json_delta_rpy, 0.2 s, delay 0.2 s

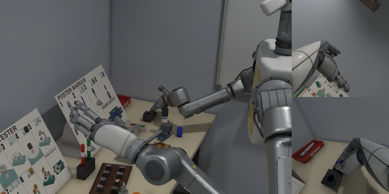R 576 -631 37, 67 -3 -74, -4 -100 0, 0, tips 16 38 134, 18 60 136, 7 47 72, -11 44 64. L 530 414 513, 56 -83 3, -76 -53 -38, 104, tips 9 10 133, 25 -112 135, 7 -113 135, -11 -113 131. Base. Camera 189 1508 1069, 18 -90 -41, -98 -21 4

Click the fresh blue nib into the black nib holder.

{"right": {"position": {"x": -0.5, "y": -0.4, "z": 0.4}, "middle": {"middle_x": 0.0, "middle_y": 0.5, "middle_z": -1.0}, "ring": {"ring_x": 0.0, "ring_y": 0.6, "ring_z": -1.0}}}
